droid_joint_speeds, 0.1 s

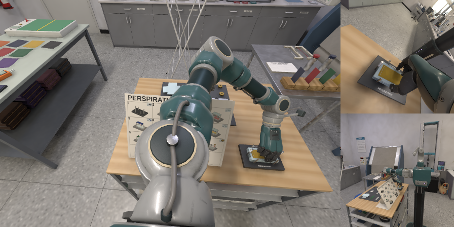R joints 91 104 121 83 41 61 -72, -335 -378 54, -2 2 -100, 0 100 2, 31, tips 15 15 124, 15 78 126, 6 43 74, -10 40 66, -22 39 59. Torso joints 726. Base. Head -86 50. Camera 53 -83 642, 5 -64 -77, -100 -7 0

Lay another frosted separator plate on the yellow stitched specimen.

[-0.27, -0.18, -0.06, 0.19, 0.20, 0.21, -0.27, 0.67, 0.000, 0.000, 0.000, 0.000, 0.014, 0.000, 0.000, 0.000, 0.000, 0.000, 0.000, 0.000, 0.000, 0.000, 0.000, 0.000, 0.000, 0.000, 0.00, 0.00, 0.00]
